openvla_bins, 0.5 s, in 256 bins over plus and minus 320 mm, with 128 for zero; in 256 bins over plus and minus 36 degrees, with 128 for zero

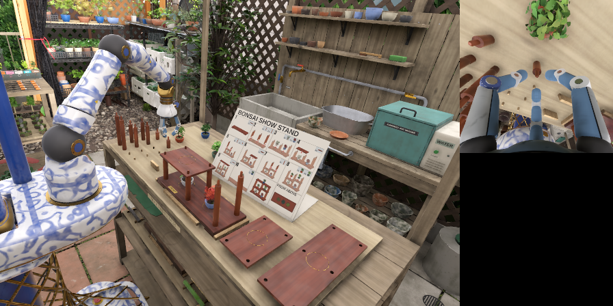R -300 -98 1318, -7 89 46, 64 39 -66, 35, tips 0 -26 147, 22 13 147, -22 13 147. Base. Camera 640, 8 -89 -46

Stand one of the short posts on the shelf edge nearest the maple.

127 140 135 128 128 128 37 128 130 128 127 127 128 129 127 128 128 128 128
